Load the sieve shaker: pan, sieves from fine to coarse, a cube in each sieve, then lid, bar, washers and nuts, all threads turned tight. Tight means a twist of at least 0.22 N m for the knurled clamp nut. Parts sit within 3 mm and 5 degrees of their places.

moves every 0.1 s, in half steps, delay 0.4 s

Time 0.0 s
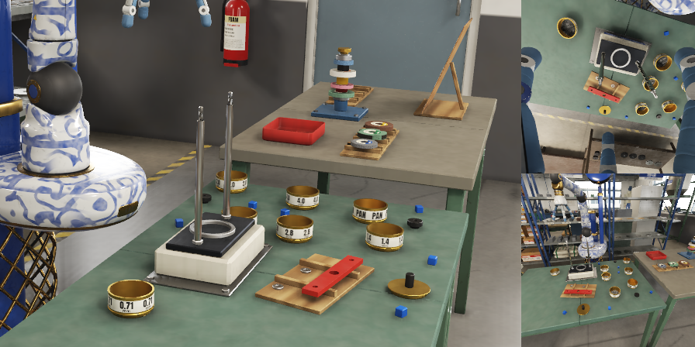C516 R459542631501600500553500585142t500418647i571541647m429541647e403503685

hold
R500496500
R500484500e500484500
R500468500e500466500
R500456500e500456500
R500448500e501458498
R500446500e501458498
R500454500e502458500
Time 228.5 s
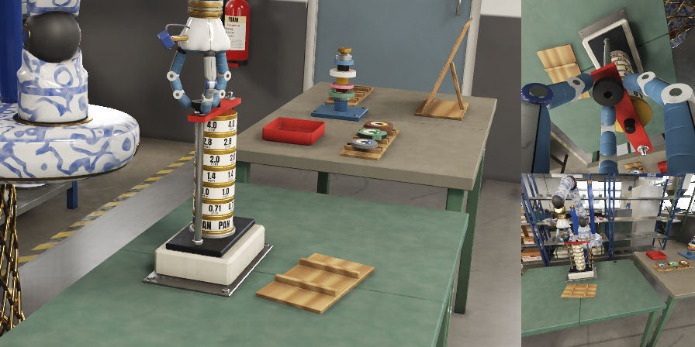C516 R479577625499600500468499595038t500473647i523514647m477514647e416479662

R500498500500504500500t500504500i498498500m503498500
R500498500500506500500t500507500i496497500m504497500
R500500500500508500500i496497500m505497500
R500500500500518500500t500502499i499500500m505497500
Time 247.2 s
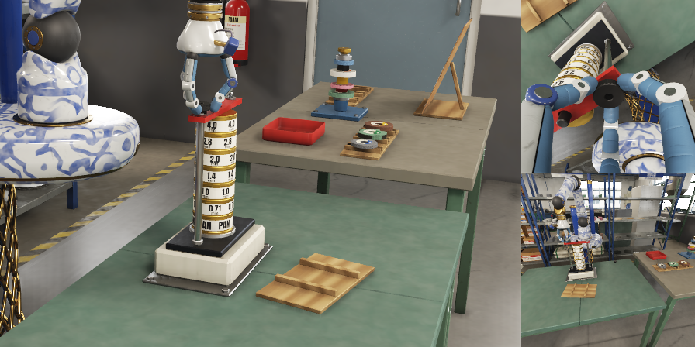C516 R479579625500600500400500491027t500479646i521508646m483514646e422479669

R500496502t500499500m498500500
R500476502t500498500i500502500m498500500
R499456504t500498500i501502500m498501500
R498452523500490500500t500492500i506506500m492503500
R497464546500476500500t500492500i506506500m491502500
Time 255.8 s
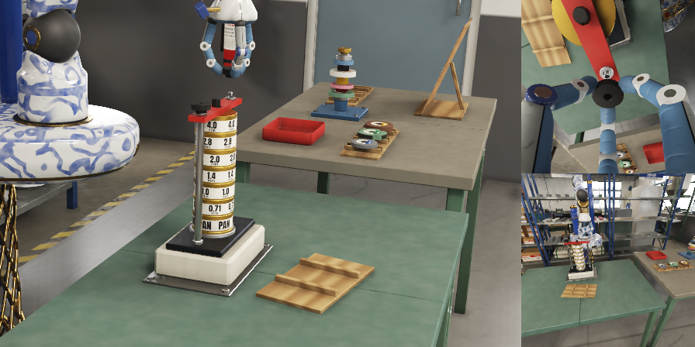C516 R489568663500600500462500593029t500478647i519511646m480512647e415477676

R500522498
R500510500
hold
R500500500
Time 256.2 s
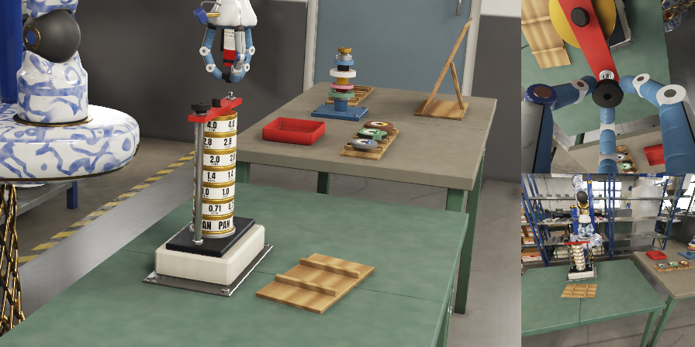C516 R489572662500600500462500593029t500478646i519511646m479511647e416477676

hold
R500500500
R500504500
R500508500
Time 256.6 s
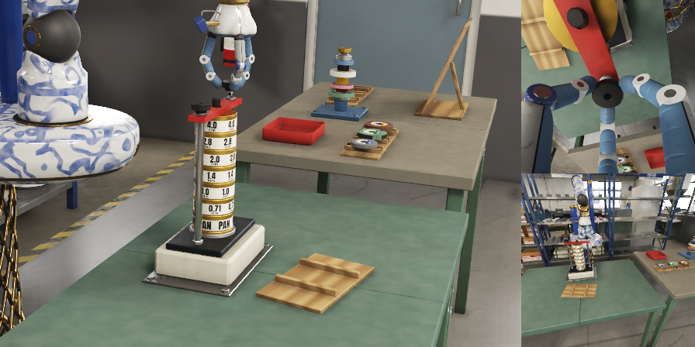C516 R489575662500600500462500593029t500478646i519511646m479511647e417477675

R500510500i493495497m510494496
R500512500
R500512500
R500510500
R500498500t499509497i490494496m511493495
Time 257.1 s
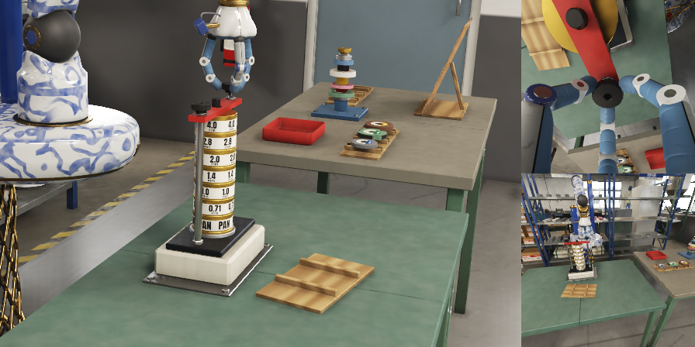C516 R489576662500600500463500593029t500478646i519511646m479511647e418477675

hold
hold
hold
hold
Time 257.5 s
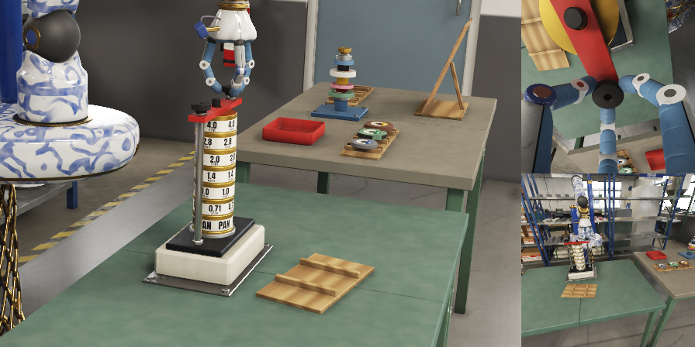C516 R489577662500600500463500593029t500478646i519511646m480512646e418478674

hold
R498500500500546500500t499508497i491495496m510493496
R500500500500594500500i490494495m511493495
R500500502500616500500t499510496i489494495m511492494
R500500502500616500500t499511495i487493494m513490493
R500500500500616500500t499512495i486493493m514490493
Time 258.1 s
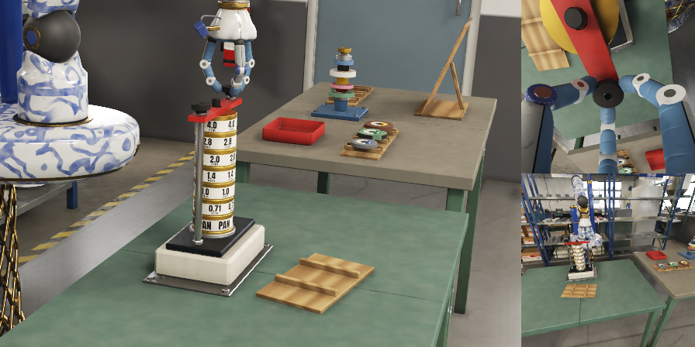C516 R489577662500600500465500594029t500478647i519511647m480512646e418478674

R500500500500616500500t499513495i485492493m514489493
R500500502500616500500
R500500502500616500500
R502500500500618500500
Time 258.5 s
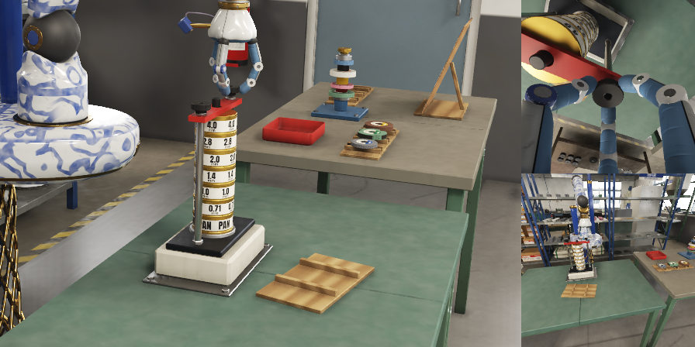C516 R490577662500600500545500589029t500478646i520510647m480512646e418478675

R502500500500616500500
R500500502500616500500
R500500502500616500500
R500500500500616500500
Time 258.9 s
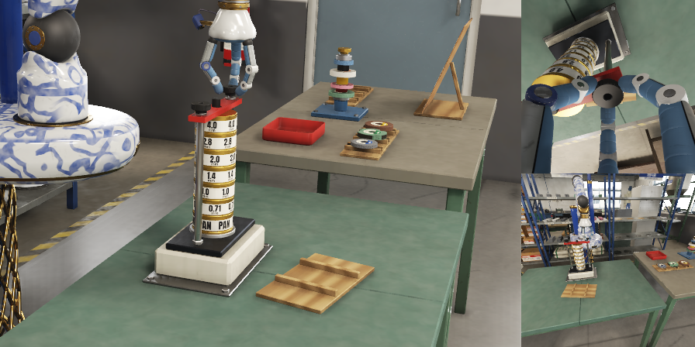C516 R490577663500600500597500525028t500478647i519510646m480511646e419478676

R500500500500616500500
R500500500500618500500
R500500500498616500500
R500500502498616500500
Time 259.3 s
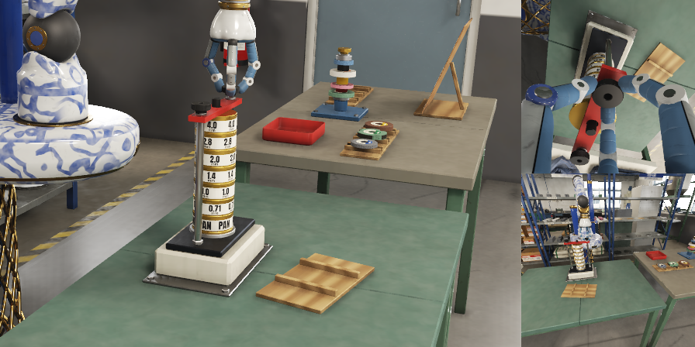C516 R490577663500600500583500444028t500478647i519510646m480511646e419478677

R500500502500616500500
R498500500500616498500
R499500502498616500500
R499500502500616500500
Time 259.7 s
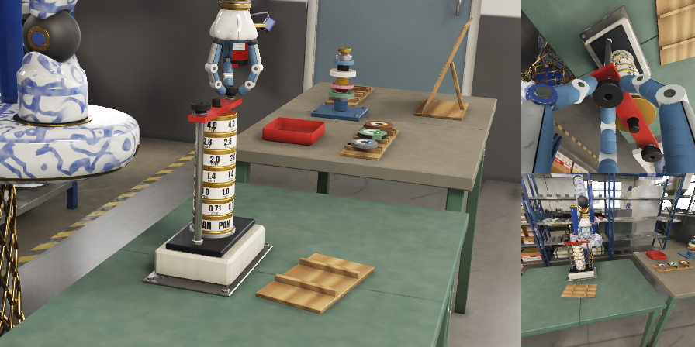C516 R490577663500600500523500403028t500478647i519510646m480512646e419478678

R500502502500616500500
R499500502500616500500i484493492m514488492
R500500502498610500500
R500502502498568500500
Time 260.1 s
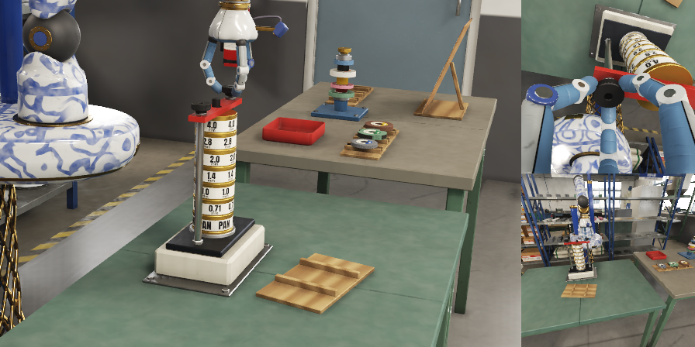C516 R490577662500600500434500425028t500479646i520511647m481512646e419478679

R499500502500526500500
hold
hold
Rt500509496i488495495m510491495
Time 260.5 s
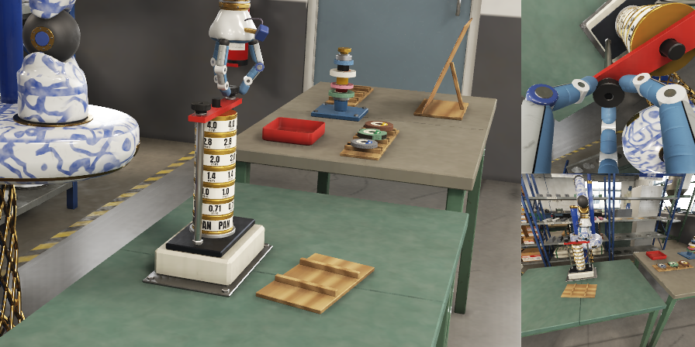C516 R490577662500600500400500494028t500479646i520511647m481512646e420478679

R500500502500494500500t500503499i496498499m504497499
R500500502500490500500t500499500i501500500m499500500
R500502502500480500500t500499500i501501500m499501500
R500502502500442502500t500498500i501501500m498501500
R500500500500404502500t500498500i501501500m498501500
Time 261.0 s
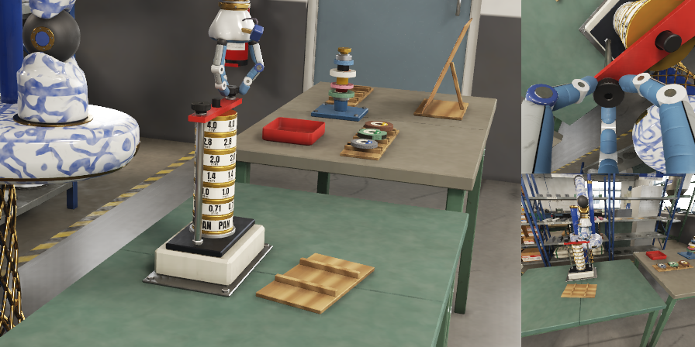C516 R490577662500600500400500499028t500478647i520511647m481512646e420478679

R500500500500384500500t500497500i502500500m498501500
R500500500502380500500i502500499
R500500500502380500500
R500498500502380500500i500501500m499500500
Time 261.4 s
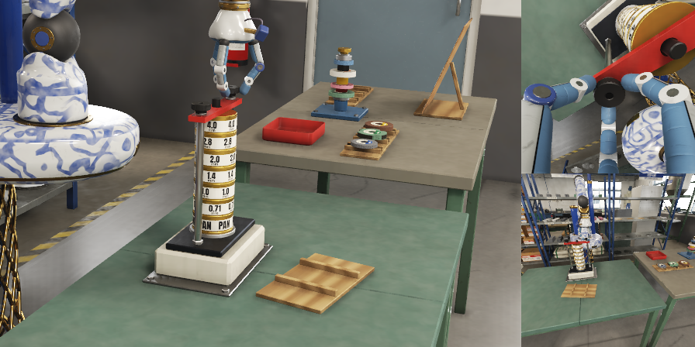C516 R490577663500600500402500478033t500476647i522513647m479513647e420478679

R500498500500380500500
R500500500500378500500
R500500500502380500500
R500500500502380500500
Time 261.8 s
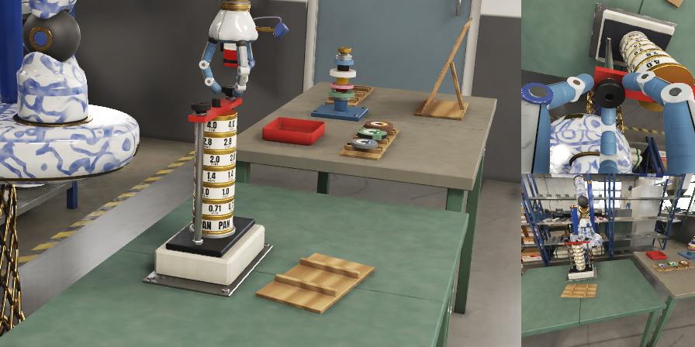C516 R490577663500600500453500412037t500474647i524513647m478514647e420478679

R500500500500380500500
R500500500500380500500
R500500498500380500500
R500500500500378500500e497500488
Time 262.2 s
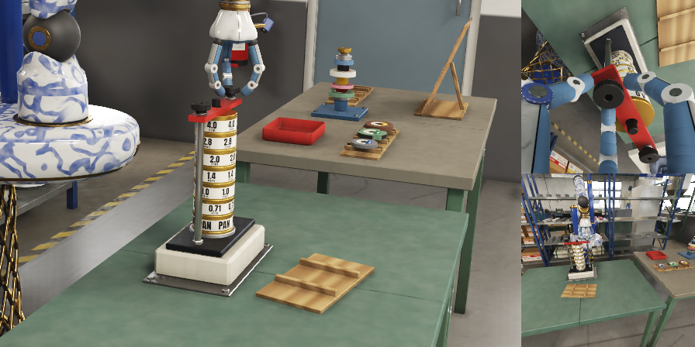C516 R490577663500600500537500407038t500473647i524514647m477514647e419478678

R500500500500380500500
R500500500500382502500
R500498500500382502500
R500498500502380500500
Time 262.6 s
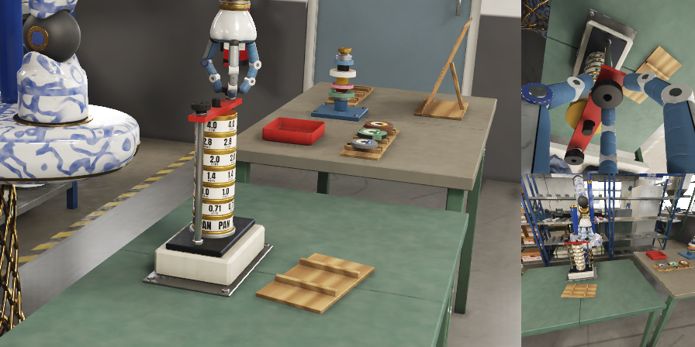C516 R490577663500600500595500469038t500473647i524514647m477514647e419478677

R500500500502380500500
R500500500500380500500
R500500500500382500500
R500500500500382500500
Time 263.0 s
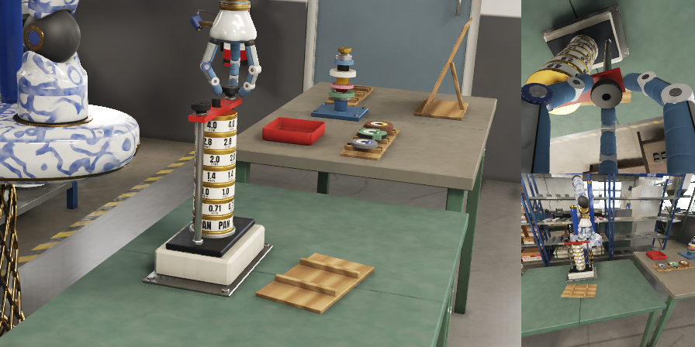C516 R490577663500600500585500553038t500473647i524514647m477514647e419478675

R500500500500380500500
R500498500500380500500
R500498500502382500500
R500500500502390500500
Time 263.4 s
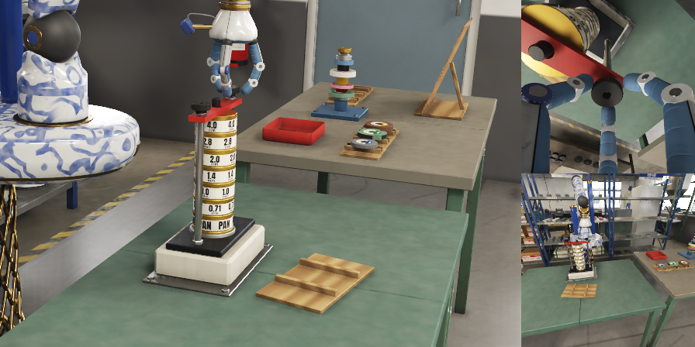C516 R490577663500600500524500597038t500473647i524514647m477514647e419478675

R500500500500428500500
R500500500500472500500
hold
hold
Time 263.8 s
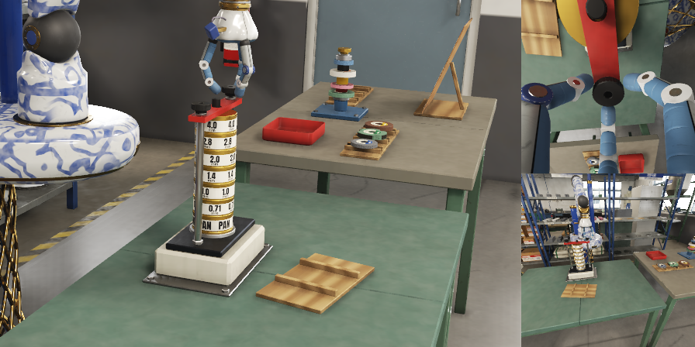C516 R490577663500600500433500574038t500473647i524514647m477514647e419478674

Rt500504500i497498500m503498500
R498500500500504500500t500506500i495497500m505497500
R498500500500510500500t500506500i495497500
R500498500500520500500t500501500i499500500m505497500
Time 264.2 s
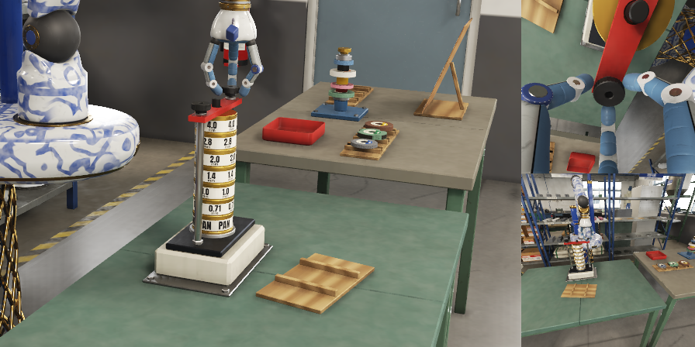C516 R490577663500600500413500549038t500473647i524514647m477514647e419478673

R500500500500556500500t500503499i497499499m501499500
R500500500498594500500t500507497i491495496m506496497
R500500500498614500500t500512495i485492493m512493494
R500500500500620500500t500515493i482490491m515490491
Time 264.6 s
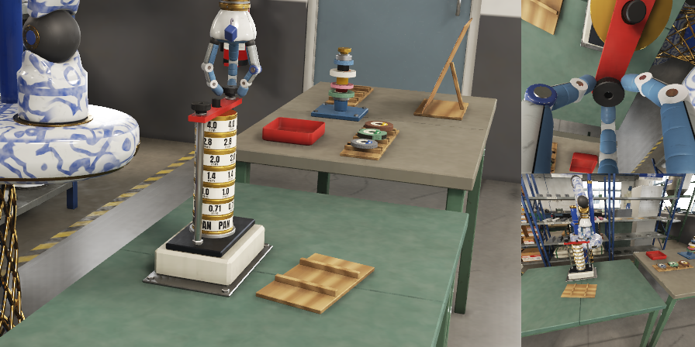C516 R490577663500600500415500552031t500477648i521512648m480512647e419478674

R498500500500618500500m515491492
R499498502500618500500t500514494i483491492
R499498502500618500500
R499498502500620500500
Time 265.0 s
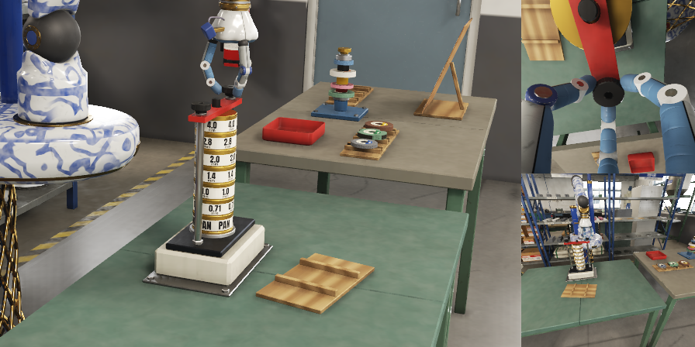C516 R490577663500600500458500591029t500477647i521511647m482511647e419478674

R499498502498620500500
R499500502500618500500
R500500502500618500500
R500498502500620500500
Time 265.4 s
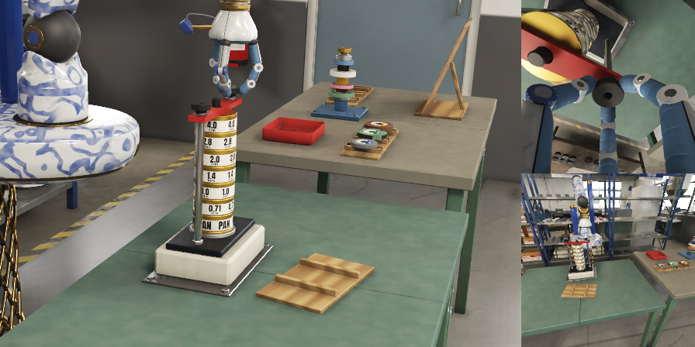C516 R490577662500600500532500595028t500478647i520511647m482510646e419478675

R501498504500620500500
R501500504500618500500
R501500504500618500500
R501498504500618500500i486490493
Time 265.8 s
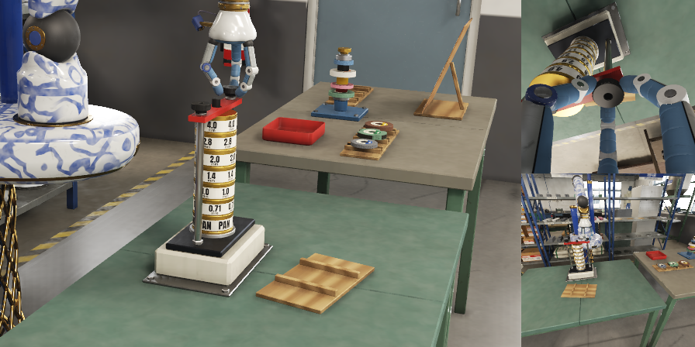C516 R490578662500600500596500527028t500478647i519511647m481511646e419478676

R501498504500618500500
R500500502500618500500
R502500501500618500500
R502498501498618500500
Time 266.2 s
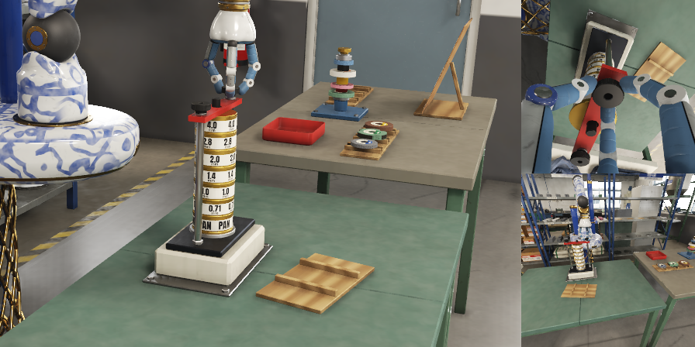C516 R490578662500600500582500443028t500478647i519512647m481511647e419478677

R502500501498620500500
R502500501500620498500
R500498502500620498500
R500500502500620500500
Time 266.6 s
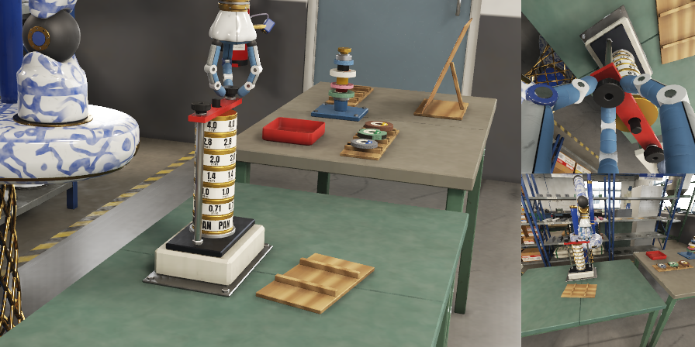C516 R490578662500600500511500401028t500478647i519512647m481511647e420478678

R502500501500620500500
R502498500498612500500e501500496
R500500500498572500500
R500500500500526500500t500513495i484490492m515489492
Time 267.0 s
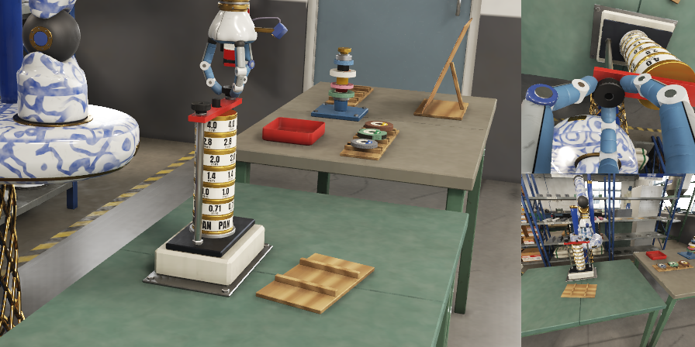C516 R490578663500600500439500421028t500478647i520512647m481511647e420478679

Rt500511496i486491493m512490493
Rt500509497i488492495m510492495
Rt500507497i491494496m508494496
R500500500500498500500t500503499i497498499m503498499
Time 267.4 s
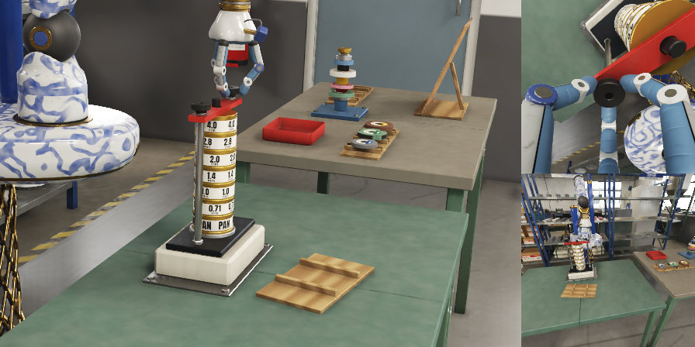C516 R490578663500600500401500489028t500478647i520511647m482512646e420478679

R500500500500496500500t500500499i501500500m500501500
R500500500500492500500t500499500i501501500m499501500
R500500500500482500500t500498500i501501500m499501500
R500500500500444500500t500498500i502501500m498501500
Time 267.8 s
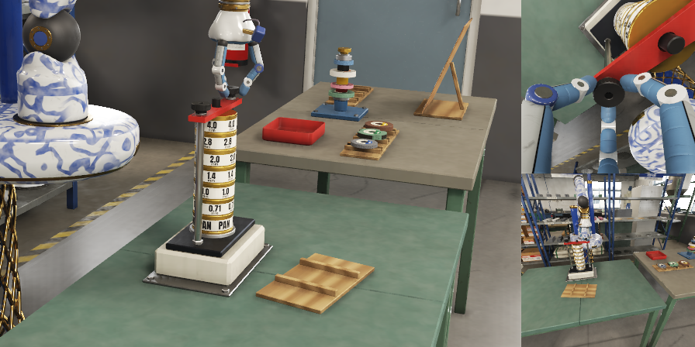C516 R490578663500600500400500494029t500478647i521511647m482511646e420478679

R500500500500404500500t500497500i503501500m497502500
R500498500502386500500
R500498500502382500500i501500500m498501500
R500500500500380500500i499500500
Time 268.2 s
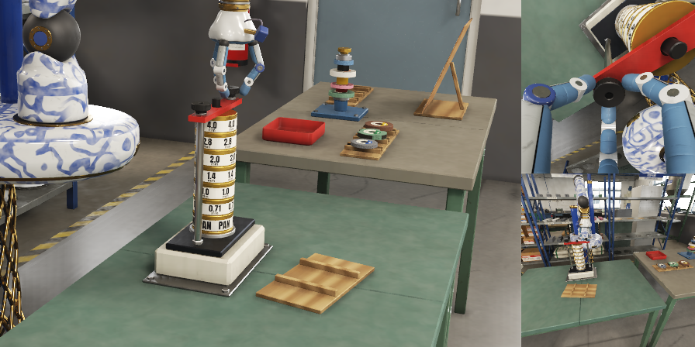C516 R490578663500600500402500482033t500476647i522513647m480512647e420478679

R500500500500382500500
R500500500500382502500i499500500
R500500500500382502500i499500500
R500500500502382500500i500500499
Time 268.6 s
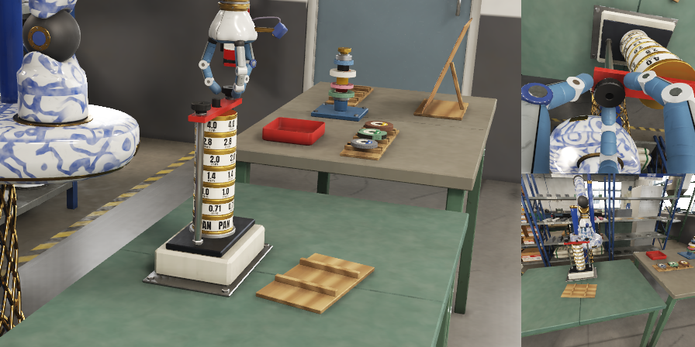C516 R490578663500600500438500422039t500473647i525514647m477514647e419478678

R500500500502380500500
R500500498500380500500
R502500500500382500500
R500498500500382500500
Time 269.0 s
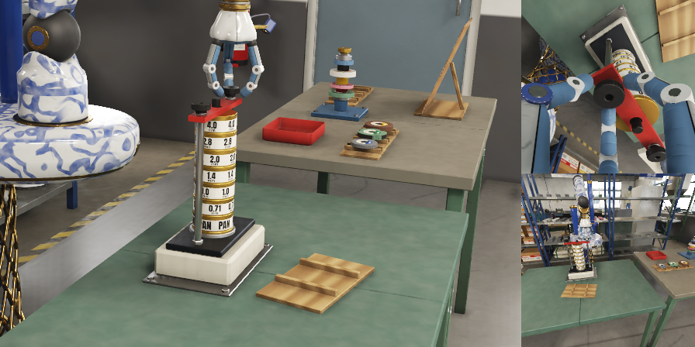C516 R490578663500600500529500404038t500473647i524514647m477514647e420478677

R500498500502382500500
R500500500502382500500
R500500500500380500500
R500500500500382500500
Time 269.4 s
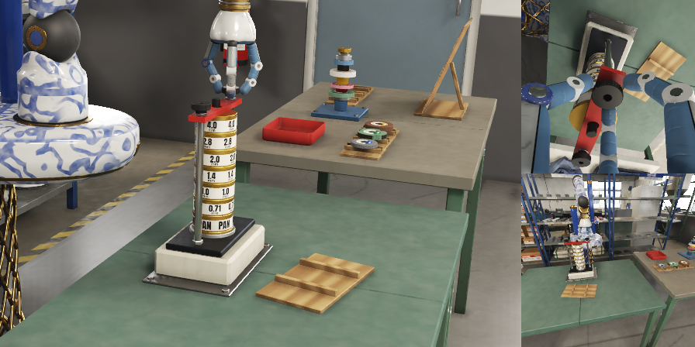C516 R490578663500600500592500461038t500473647i524514646m477514647e419478677

R500500500500382500500
R500500500500380500500
R500500500500380500500
R500500500500382500500
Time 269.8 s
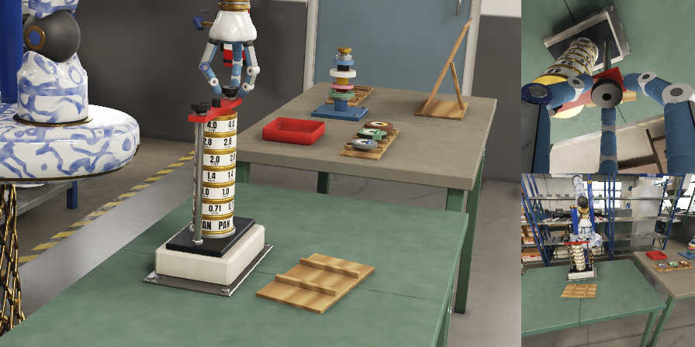C516 R490578663500600500590500544038t500473647i524514646m477514647e419478676

R500500500500380500500
R500498500500380500500
R500498500500382500500
R500500500500382500500
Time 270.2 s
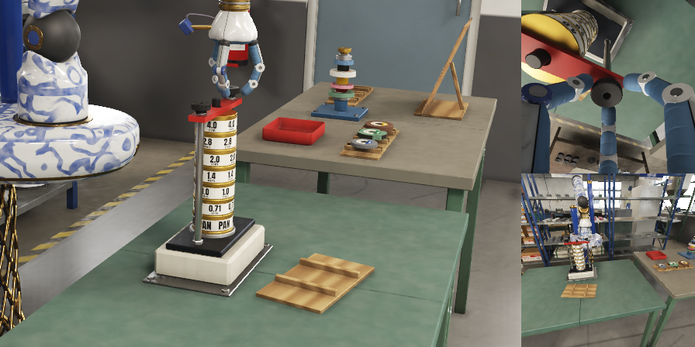C516 R490578663500600500534500594038t500473647i524514646m477514647e419478675

R500500500500388500500
R500500500500430500500
R500500500500472500500
hold
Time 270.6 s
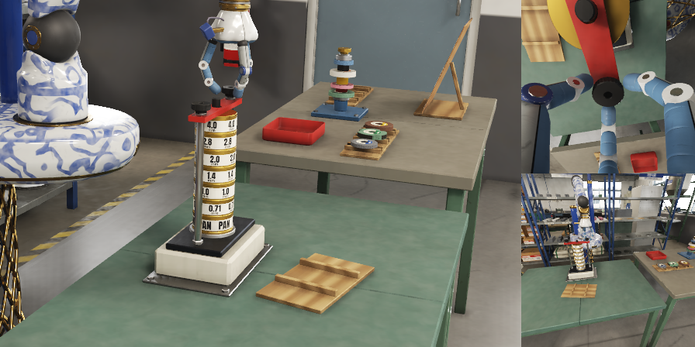C516 R490578663500600500442500581038t500473647i524514646m477514647e419478674

hold
R500498500500504500500t500504500i498499500m503498500
R500498500500506500500t500506500i496498500m505497500
R500500500500510500500t500506500m505497500
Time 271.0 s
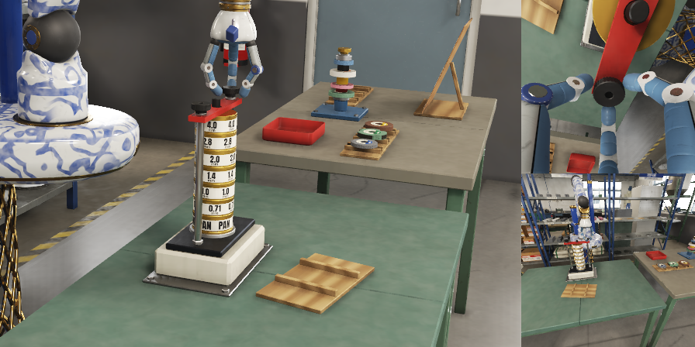C516 R490578663500600500413500549038t500473647i524514646m477514647e419478674

R500500500500520500500t500501500i500500501m505497500
R498500500500556500500t500503499i499499499m501498499
R498500500500594500500t500507497i492496497m506495497
R500500500500614500500t500512495i487493494m511493494
